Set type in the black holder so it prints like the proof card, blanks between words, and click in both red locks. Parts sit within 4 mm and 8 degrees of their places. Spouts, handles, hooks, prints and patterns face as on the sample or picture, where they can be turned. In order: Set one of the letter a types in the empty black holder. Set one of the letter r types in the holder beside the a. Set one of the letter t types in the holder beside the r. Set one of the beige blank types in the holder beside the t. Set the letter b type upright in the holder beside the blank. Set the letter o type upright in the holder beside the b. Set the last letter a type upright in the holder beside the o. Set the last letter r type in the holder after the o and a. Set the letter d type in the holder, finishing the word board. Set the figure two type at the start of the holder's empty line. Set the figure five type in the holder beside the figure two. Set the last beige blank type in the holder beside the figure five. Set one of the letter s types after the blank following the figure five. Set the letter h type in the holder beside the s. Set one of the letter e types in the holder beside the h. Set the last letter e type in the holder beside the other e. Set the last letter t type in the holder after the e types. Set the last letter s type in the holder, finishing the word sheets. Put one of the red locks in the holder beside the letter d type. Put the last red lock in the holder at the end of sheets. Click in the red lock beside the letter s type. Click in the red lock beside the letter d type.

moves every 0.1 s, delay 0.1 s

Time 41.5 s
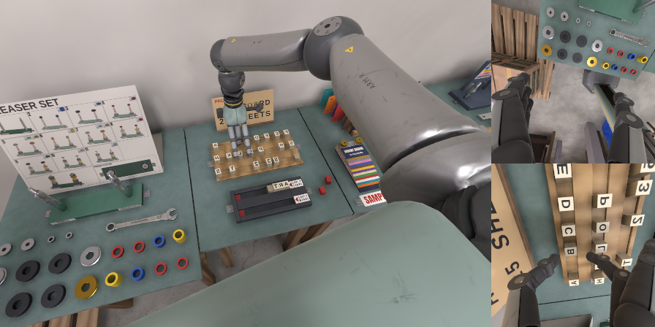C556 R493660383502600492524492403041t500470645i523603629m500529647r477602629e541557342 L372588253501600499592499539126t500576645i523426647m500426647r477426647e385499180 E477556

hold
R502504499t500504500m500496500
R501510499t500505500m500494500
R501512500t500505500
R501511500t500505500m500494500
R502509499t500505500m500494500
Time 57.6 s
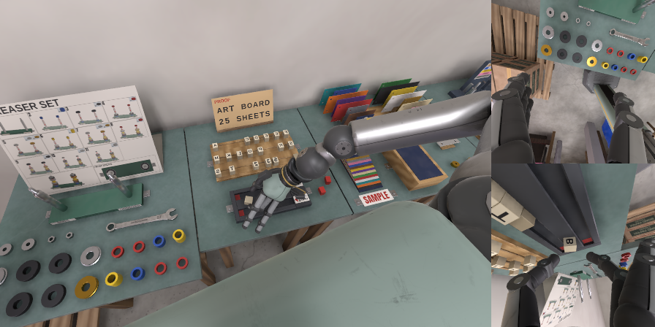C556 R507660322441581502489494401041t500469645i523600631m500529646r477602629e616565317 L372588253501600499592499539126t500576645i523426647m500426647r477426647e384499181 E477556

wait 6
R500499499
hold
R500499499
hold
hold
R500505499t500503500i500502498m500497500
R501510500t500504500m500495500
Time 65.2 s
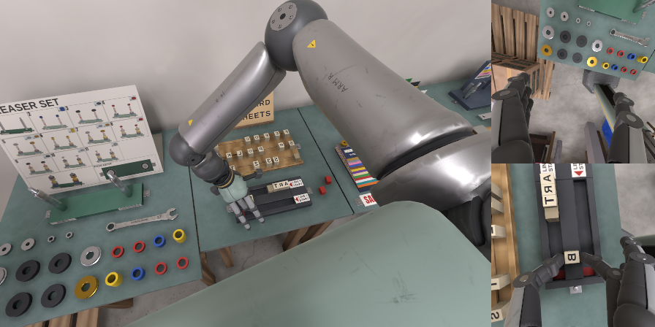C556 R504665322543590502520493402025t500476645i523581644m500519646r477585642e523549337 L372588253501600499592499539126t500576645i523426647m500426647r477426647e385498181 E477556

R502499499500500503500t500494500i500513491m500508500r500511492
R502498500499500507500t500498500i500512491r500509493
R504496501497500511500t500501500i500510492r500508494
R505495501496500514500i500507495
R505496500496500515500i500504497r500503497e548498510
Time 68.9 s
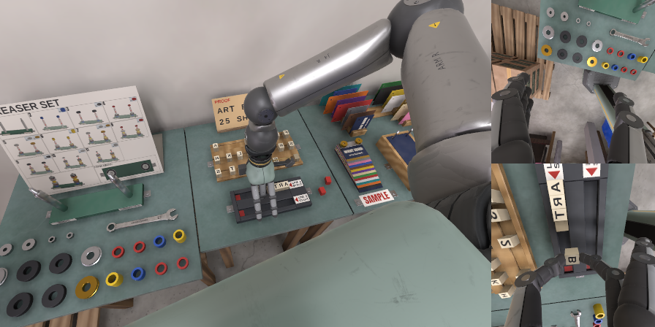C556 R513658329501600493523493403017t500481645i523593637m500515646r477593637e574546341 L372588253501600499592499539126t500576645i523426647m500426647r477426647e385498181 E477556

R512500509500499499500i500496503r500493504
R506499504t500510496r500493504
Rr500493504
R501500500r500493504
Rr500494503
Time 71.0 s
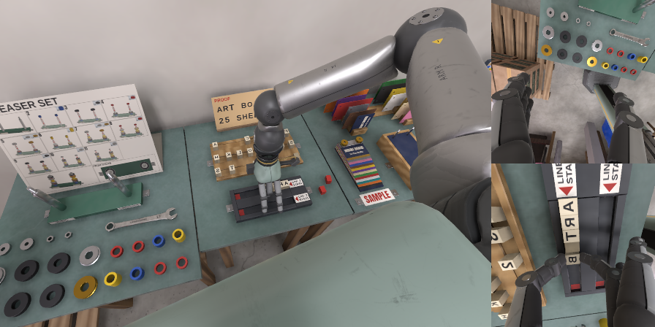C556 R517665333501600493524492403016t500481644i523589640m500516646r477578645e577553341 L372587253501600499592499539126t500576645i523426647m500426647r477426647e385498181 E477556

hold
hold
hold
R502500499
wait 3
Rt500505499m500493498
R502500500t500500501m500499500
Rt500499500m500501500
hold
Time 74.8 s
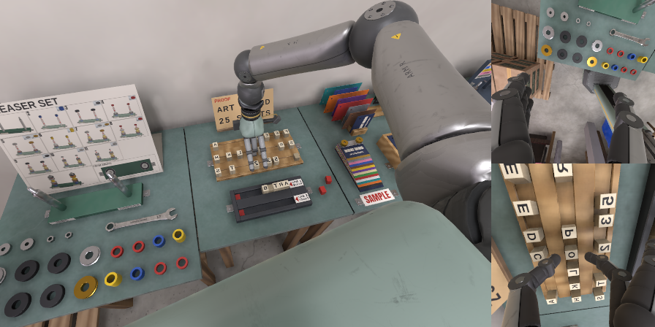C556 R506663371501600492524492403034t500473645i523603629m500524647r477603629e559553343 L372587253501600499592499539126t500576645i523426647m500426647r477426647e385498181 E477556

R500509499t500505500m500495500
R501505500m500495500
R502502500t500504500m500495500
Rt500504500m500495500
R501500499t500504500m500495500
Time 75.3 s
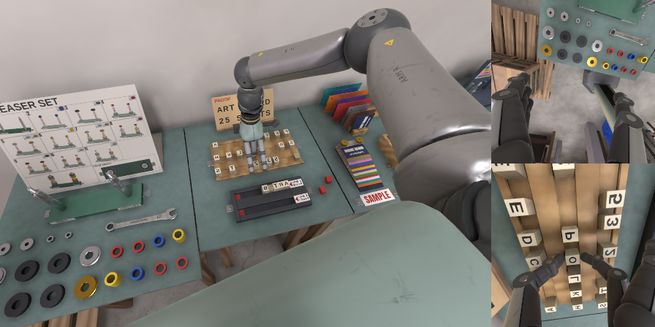C556 R506666371501600493524492403022t500478645i523603629m500518647r477603629e558554343 L372587253501600499592499539126t500576645i523426647m500426647r477426647e385498180 E477556

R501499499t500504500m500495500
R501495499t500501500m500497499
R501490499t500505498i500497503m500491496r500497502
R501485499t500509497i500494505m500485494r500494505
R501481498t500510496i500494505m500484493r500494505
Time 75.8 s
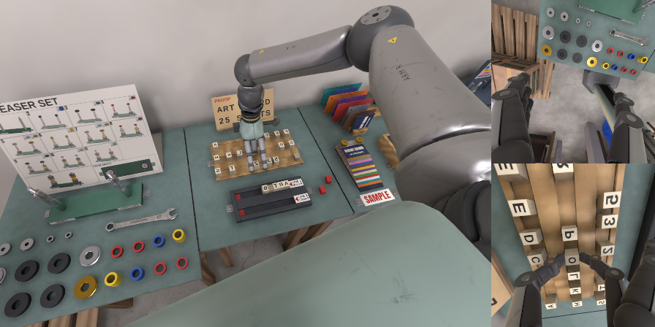C556 R506663371501600493524492403017t500480645i523601631m500515646r477600631e560552343 L372587253501600499592499539126t500576645i523426647m500426647r477426647e385498180 E477556

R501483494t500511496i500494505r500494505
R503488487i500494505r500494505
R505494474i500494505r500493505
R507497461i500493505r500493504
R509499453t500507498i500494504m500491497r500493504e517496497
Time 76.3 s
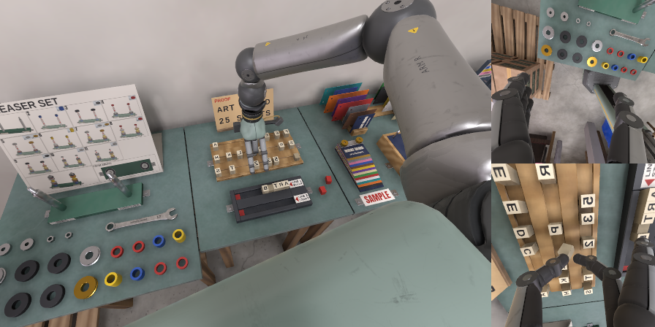C556 R507657361501600493524493403000t500488642i523592638m500503641r477590639e567549342 L372587253501600499592499539126t500576645i523426647m500426647r477426647e385498180 E477556

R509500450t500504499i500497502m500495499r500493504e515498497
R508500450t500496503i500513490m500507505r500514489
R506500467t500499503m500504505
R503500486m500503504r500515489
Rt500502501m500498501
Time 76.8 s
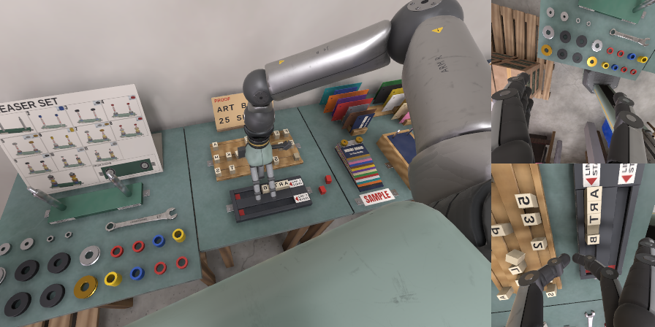C556 R511657341501600493524493403003t500486645i523601631m500507646r477600631e573549342 L372587253501600499592499539126t500576645i523426647m500426647r477426647e385498181 E477556

Rt500504500m500497500
R500499501t500498500m500507500
R500499504500501501500t500494500m500512500
R497500514500504502500t500489500m500515500
R492501528500508502500t500488500m500514500
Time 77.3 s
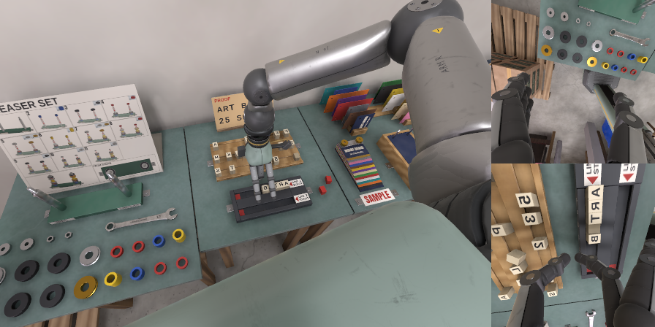C556 R510658343501600492522493403009t500485645i523602630m500512646r477603629e573549341 L372587253501600499592499539126t500576645i523426647m500426647r477426647e385498181 E477556

R488502539499511503500t500487500m500513500
R486503545499512504500t500488500m500511500
R487502542500511504500
R489501534501509503500
R493501523501506502500m500502500
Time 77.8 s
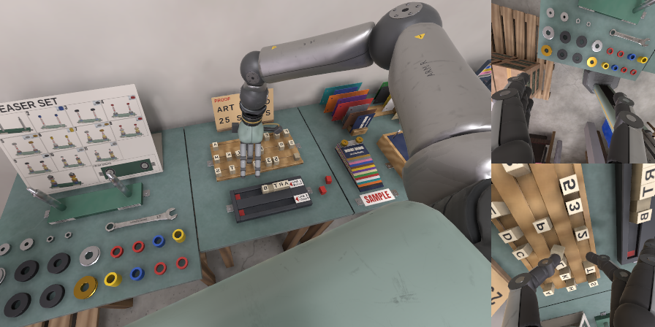C556 R502659366493599492502492400042t500469645i523602630m500529646r477603629e567552342 L372587253501600499592499539126t500576645i523426647m500426647r477426647e385498180 E477556

R497500512500503502500
R500499505500502501500
R501499501
hold
hold
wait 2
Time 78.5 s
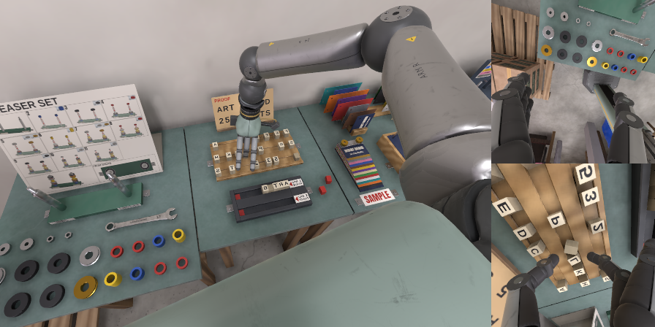C556 R501659369491599492498492400043t500468645i523602630m500530646r477603629e566553343 L372587253501600499592499539126t500576645i523426647m500426647r477426647e385498180 E477556

R501504499t500503500m500497500
R502508500500501500500m500495499r500499501e495502501
R502511500t500501500m500499500r500501500
R501512499501501500500t500502500m500498500
R501511498t500506499i500499501m500493499r500497502
R501509499t500502500i500500499m500498500r500499501
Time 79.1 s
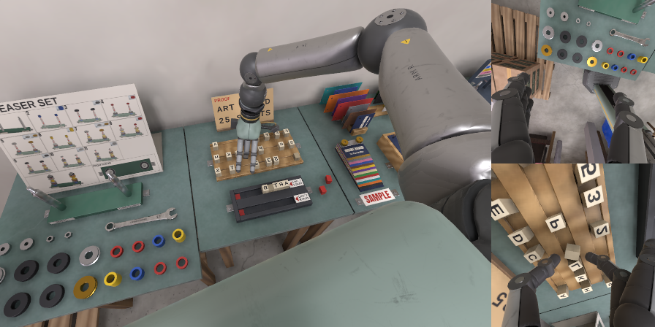C556 R501664369491599492497492400038t500471645i523602630m500527646r477603629e564556343 L372587253501600499592499539126t500576645i523426647m500426647r477426647e385498180 E477556

R501504500t500500501m500501500r500501499
Rt500498500i500501499m500504501
Ri500504496
Ri500504496
Rt500502500i500503497m500499500
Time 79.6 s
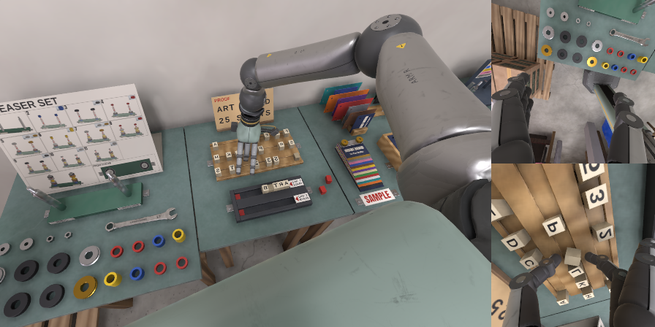C556 R501666369491599493497493400037t500471645i523600632m500527647r477601631e564556343 L372587253501600499592499539126t500576645i523426647m500426647r477426647e385498180 E477556

R501500500t500505500i500502498m500495500
R501501500
Rt500505500m500495500
Rt500505500m500495500
Rt500505500m500495500
Rt500504500m500495500
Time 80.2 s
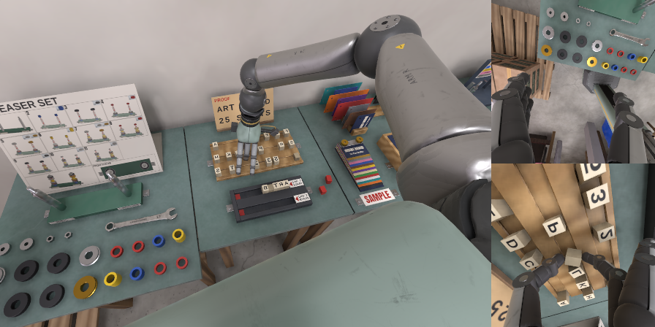C556 R501667370491599493497492400024t500478645i523599632m500520647r477601631e564557343 L372587253501600499592499539126t500576645i523426647m500426647r477426647e385498180 E477556

Rt500502500m500498500
R501499499t500503499m500494498r500501499
R501496499t500507497i500499500m500488495r500498501
R501492499t500510496i500496503m500483493r500495504
R501486499i500494505m500485494r500493505
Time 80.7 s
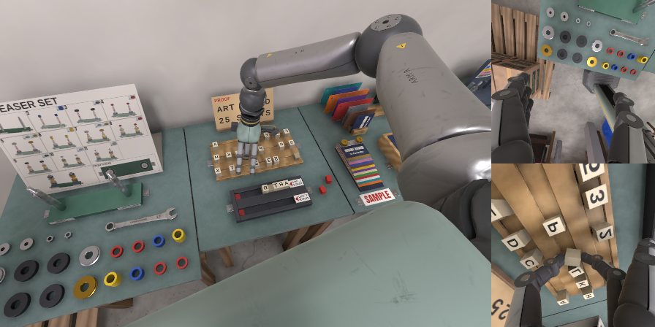C556 R502665369491599493497493400020t500480644i523596635m500518646r477597634e564556343 L372587253501600499592499539126t500576645i523426647m500426647r477426647e385498180 E477556

R500483499t500510497i500495504m500485495r500494504
R500483498i500497502r500497502
R501485495499501500500i500498502r500499500
R502490485500503500500i500498501m500484494
R502495472500505500500
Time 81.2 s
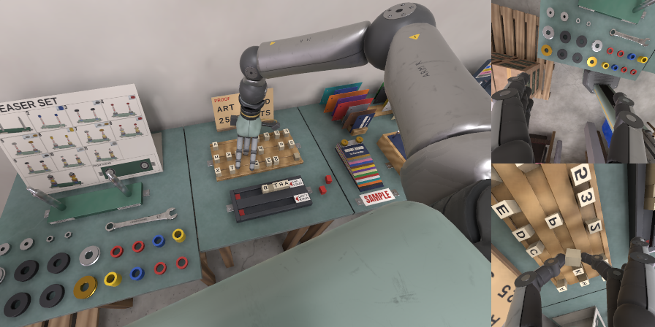C556 R502657366491599493495492400019t500480644i523590639m500518646r477586642e568552342 L372587253501600499592499539126t500576645i523426647m500426647r477426647e386498180 E477556

R503498460500507500500
R503499451500508500500e515500498
R503500448500509500500
R502500447499510499500
R503501448499509499500
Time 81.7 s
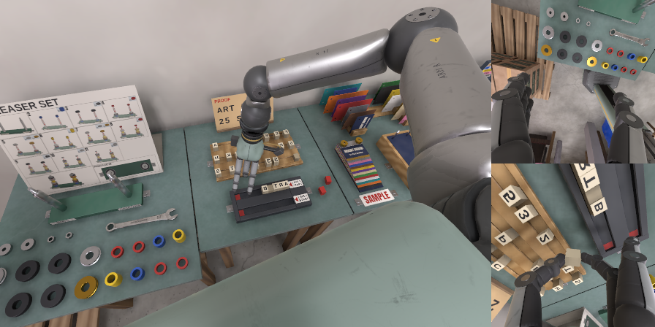C556 R503658342491599494479492402019t500480644i523585643m500518646r477584643e575554341 L372588253501600499592499539126t500576645i523426647m500426647r477426647e385498181 E477556

R502501451500508500500
R503501460500507500500
R502501470499505500500
R501501482499503500500e495501501
R501500492
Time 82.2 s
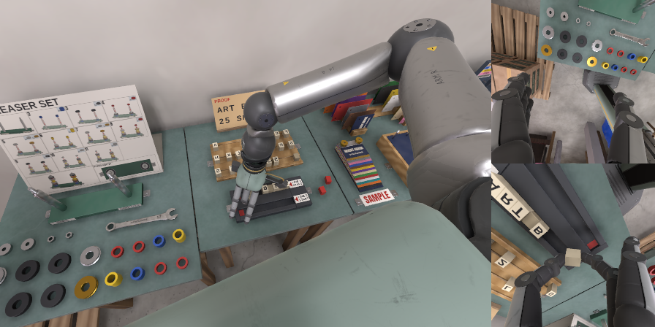C556 R503659323491599495468492406019t500480644i523585643m500518646r477584643e575556341 L372588253501600499592499539126t500576645i523426647m500426647r477426647e385498181 E477556

R501499497
hold
hold
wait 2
R501504499504501500500
R501508499507501501500
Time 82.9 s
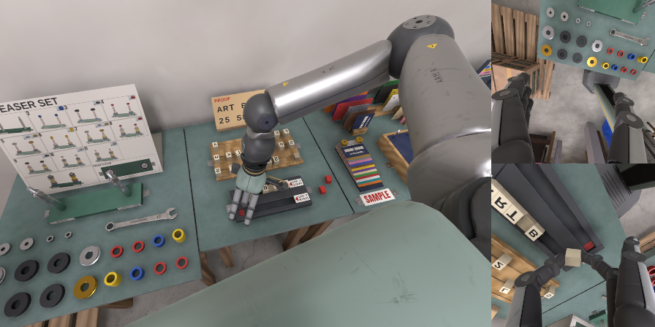C556 R503658322491599495468493406019t500480644i523585643m500518646r477584643e575556341 L372587253501600499592499539126t500576645i523426647m500426647r477426647e385498181 E477556

R501509499507500501500
R501509499506500501500
R502509499505500501500
R502507499
R501505499
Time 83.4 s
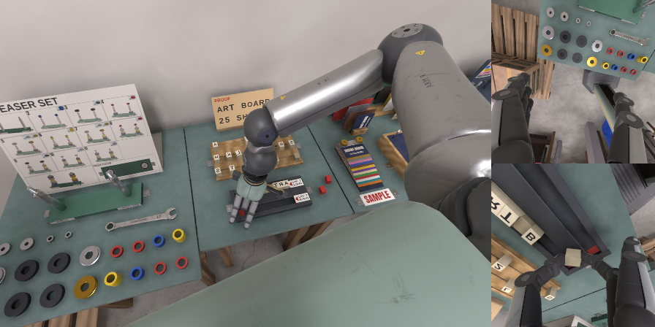C556 R504664322490599506467502406019t500480644i523585643m500518646r477584643e573560341 L372587253501600499592499539126t500576645i523426647m500426647r477426647e385498181 E477556

R500503500
R501501500
hold
R501501499
hold
Rt500507498i500503498m500488496r500504498
Rt500502499i500501499m500496499r500501499
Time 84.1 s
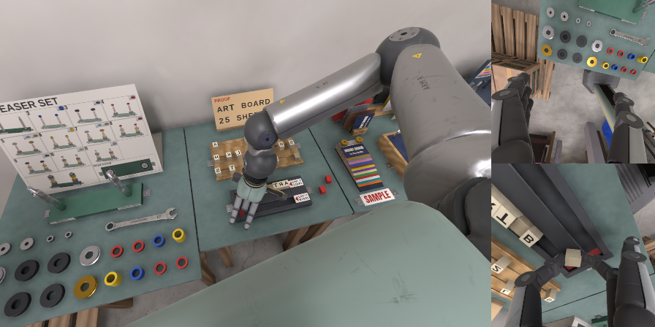C556 R504665322489599506467503406019t500481644i523585643m500518646r477584643e573560341 L372587253501600499592499539126t500576645i523426647m500426647r477426647e385498181 E477556

R502501499t500499500i500501500m500501500r500499500
Rr500499501
Rt500499500i500502499m500501500r500497502
Rt500499500
R501499499t500496500i500504498m500503500r500502499
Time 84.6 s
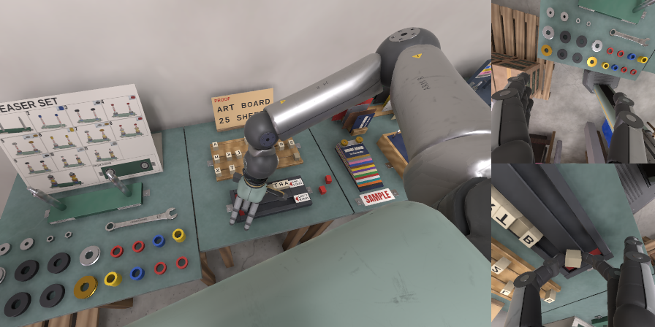C556 R504665322489599506467502406023t500479644i523585643m500520647r477584643e573561341 L372587253501600499592499539126t500576645i523426647m500426647r477426647e385498181 E477556

R501495499t500492500i500508495m500508500r500509494
R501491499t500492500i500510493m500508500r500513491
R501487500i500508495r500508494
R501485500501499501500i500510492r500512491
R501486500501496501500i500508494
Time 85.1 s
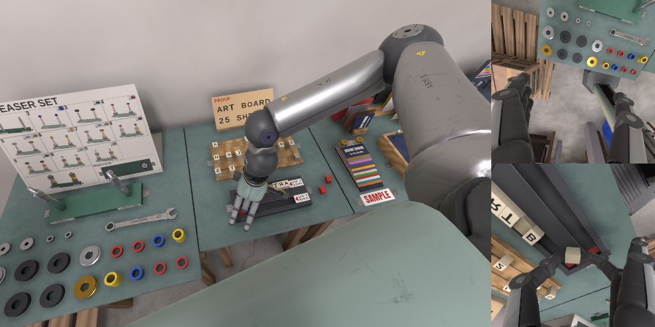C556 R504661322489599506467503405038t500471644i523593637m500528647r477591639e574558341 L372587253501600499592499539126t500576645i523426647m500426647r477426647e385498181 E477556

R501489499500494502500i500507494r500508494
R501494500500490504500i500505495r500504496
R502498501500487505500i500503497r500504496
R503500501500485505500e520499494
R503500501500484506500
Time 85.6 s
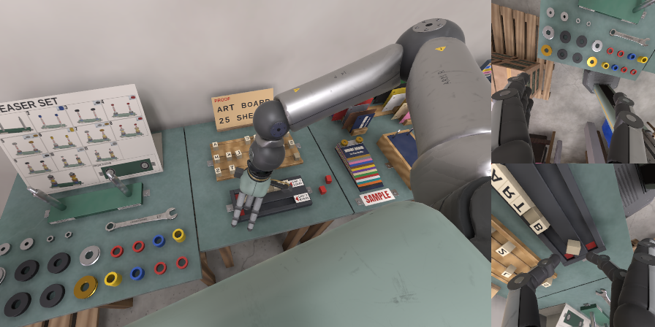C556 R504657322482598504484502401040t500470644i523599633m500528647r477600631e582556339 L372587253501600499592499539126t500576645i523426647m500426647r477426647e385498181 E477556

R502500500499484506500
R502500500499484506500
R502499501499484506500i500504496
R502500501498484506500
R502500500497484505500
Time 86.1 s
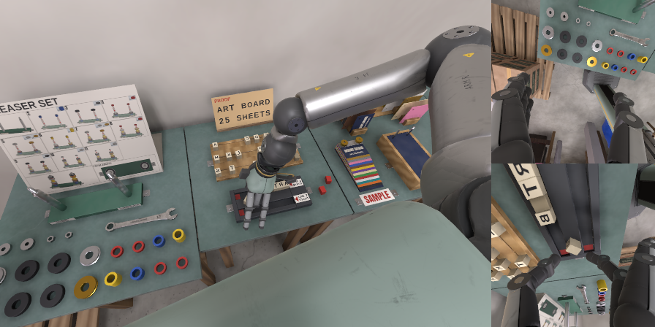C556 R504658323472596496514500401040t500470644i523599632m500528647r477603629e593558335 L372588253501600499592499539126t500576645i523426647m500426647r477426647e385498181 E477556

R501500501497484505500
R501500501498485505500
R502500501497485505500
R502500500496484505500
R501499501496484505500e497497502
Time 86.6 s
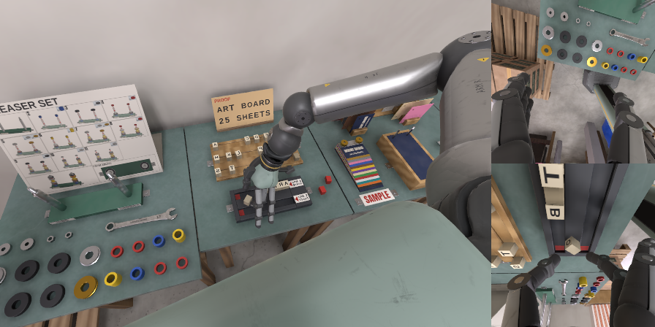C556 R505658323466592481543497410040t500470644i523599632m500528647r477603629e596558333 L372587253501600499592499539126t500576645i523426647m500426647r477426647e385498181 E477556

R501499502497484505500
R501500501496484504500
R501500501496484504500
R501500501496484503500
R500500501495484503500
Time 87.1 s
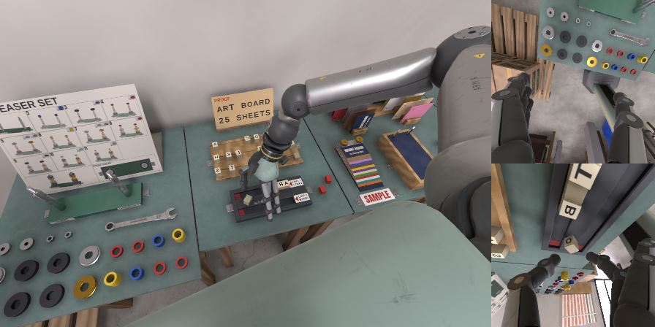C556 R505657324467587465568496427040t500470644i523599632m500528647r477603629e592557335 L372587253501600499592499539126t500576645i523426647m500426647r477426647e385498181 E477556

R500499501495485503500
R501500501495486502500
R500500501495486502500
R500499500496488502500
R500499500497491501500
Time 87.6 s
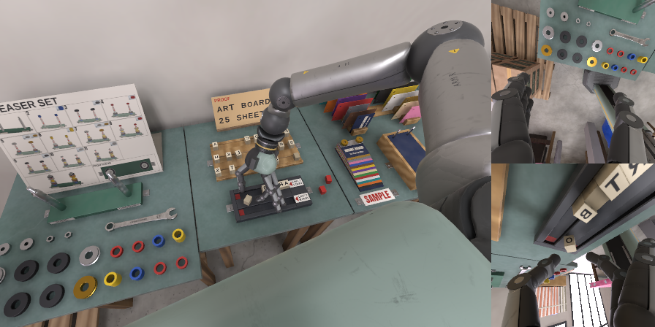C556 R505657324474582450585494447040t500470644i523599632m500528647r477603629e584556338 L372587253501600499592499539126t500576645i523426647m500426647r477426647e385498181 E477556

R501500499499495500500
R501500500500498500500
hold
hold
hold
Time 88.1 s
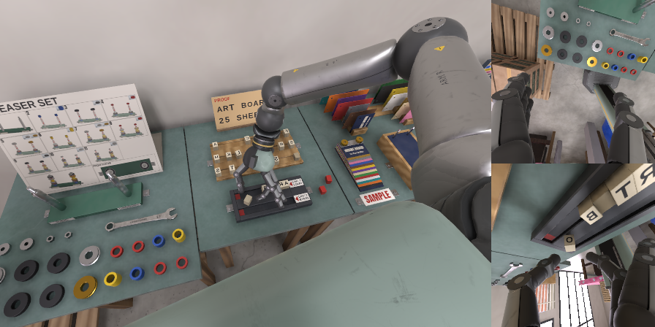C556 R505657324478581445589494455040t500470644i523599632m500528647r477603629e580556340 L372587253501600499592499539126t500576645i523426647m500426647r477426647e385498181 E477556

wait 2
R501505499t500503501i500503497m500496500
R501510499t500504501m500495500
R500513499t500504500m500495500e492504502
R500512500t500505500m500495500
R501510500t500506500m500495500
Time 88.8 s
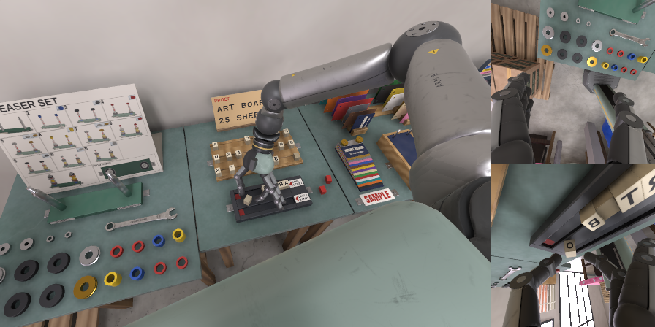C556 R505662324478581445589493455032t500474645i523599633m500524647r477603629e577558340 L372587253501600499592499539126t500576645i523426647m500426647r477426647e385498181 E477556

R501506500m500495500
Rt500505500m500495500
R501500499t500505500m500495500
Rt500505500m500495500
Rt500505500m500495500
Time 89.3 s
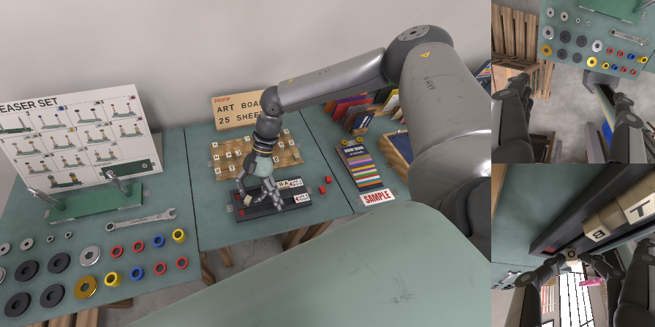C556 R505665325478581445589494455018t500480645i523599633m500517647r477603629e577559340 L372587253501600499592499539126t500576645i523426647m500426647r477426647e385498181 E477556

Rt500505500m500495500
Rt500503499m500496498r500500501
R501496499t500506497i500502498m500490495r500497503
R501493499t500510496i500498502m500484493r500494505
R500490499t500510495i500495504m500484493r500492507
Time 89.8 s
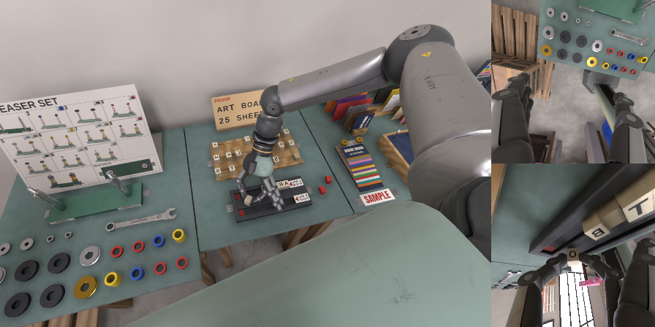C556 R505663324478581445589494455013t500483645i523597634m500514646r477599632e578558340 L372587253501600499592499539126t500576645i523426647m500426647r477426647e385498181 E477556

R500488499500499500500t500510496i500494504r500492506
R500488500502498499500i500494504r500495504
R500491499505497498500i500495503r500496503
R500495498509496496500i500493504r500496503
R500497498512495494500
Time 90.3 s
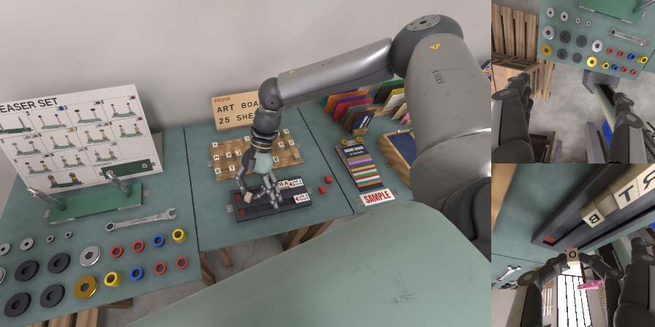C556 R505659324483585451591494458013t500484645i523589640m500514646r477591639e577554340 L372587253501600499592499539126t500576645i523426647m500426647r477426647e385498181 E477556

R500498497514494493500i500493504r500498501
R500499497515493494500i500494503
R499499497515493494500
R500498498515494494500t500510496i500496502
R500498497515494495500i500496502
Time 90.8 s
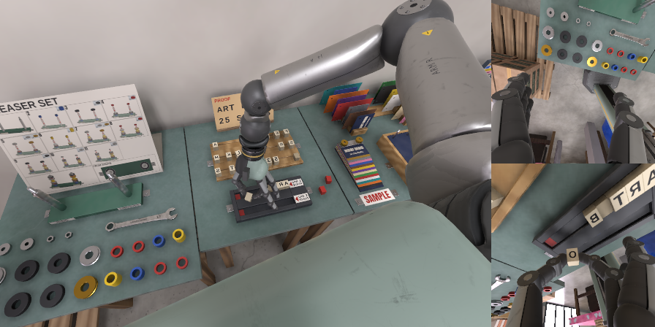C556 R505659324498597475594493467013t500484645i523581644m500514646r477585643e569549342 L372587253501600499592499539126t500576645i523426647m500426647r477426647e385498181 E477556

R500499497515494495500
R500499497515493495500
R500499497515493496500
R500500497516494496500
R501500497516494496500e464495499
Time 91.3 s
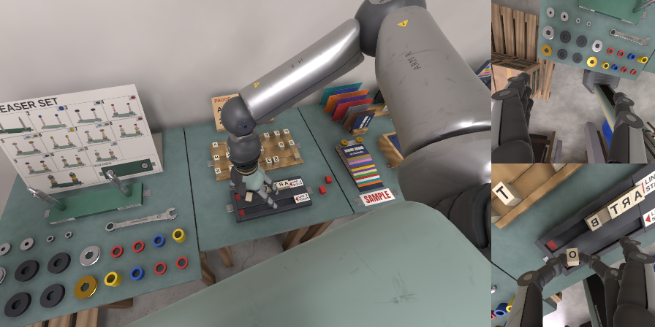C556 R504659323508600504597493477013t500484645i523578645m500514646r477584643e555546343 L372587253501600499592499539126t500576645i523426647m500426647r477426647e385498181 E477556

R501499497516493496500
R501499498515493497500
R500499497515494498500
R500500497514494498500e455497491
R500500497512495498500e457496489
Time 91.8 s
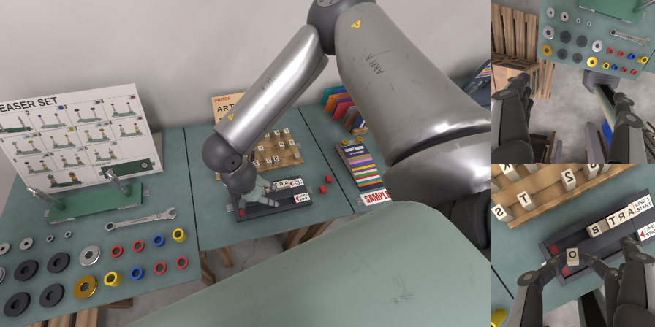C556 R504658323511594532599493487012t500484645i523578645m500514646r477584643e534544341 L372587253501600499592499539126t500576645i523426647m500426647r477426647e385498181 E477556

R501500499509497499500e466496489
R502500499505498499500
R502499500503499500500
R502500499501500500500
hold
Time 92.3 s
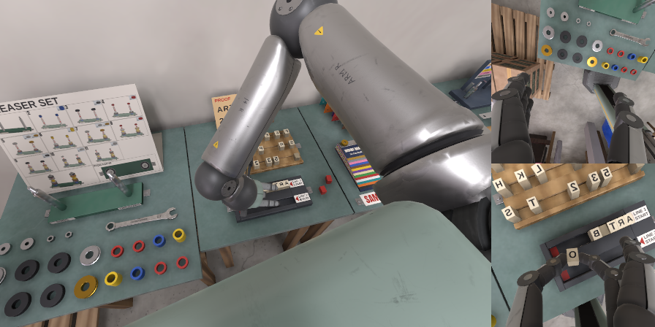C556 R505658323511590542599493489012t500484645i523578645m500514646r477584643e524543337 L372587253501600499592499539126t500576645i523426647m500426647r477426647e386498181 E477556

hold
hold
hold
R501499500
hold
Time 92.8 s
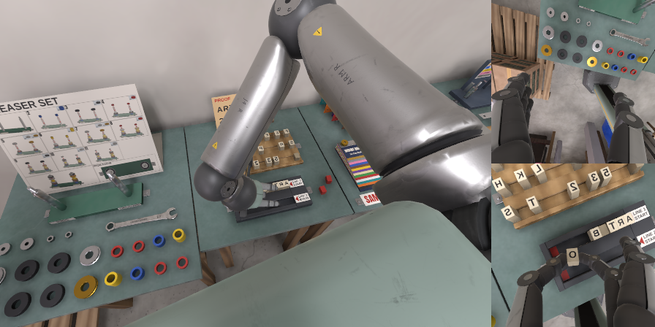C556 R505658323511590542599492489012t500484645i523578645m500514646r477584643e524543337 L372587253501600499592499539126t500576645i523426647m500426647r477426647e386498181 E477556

hold
R501503500
R501507500
R501509500
R502509500
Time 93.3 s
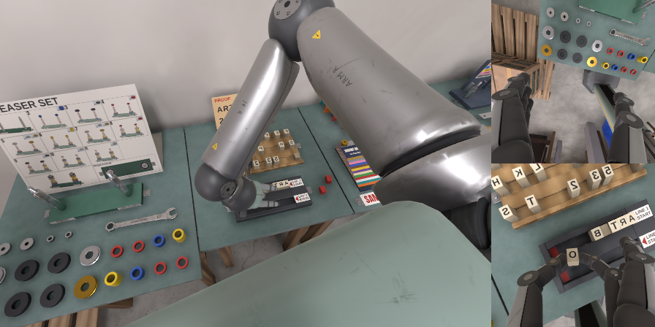C556 R504661323511590541599493489012t500484645i523578645m500514646r477584643e524545337 L372587253501600499592499539126t500576645i523426647m500426647r477426647e386498181 E477556

R502506499
R501503499
R501502497
R501501495
R501502495
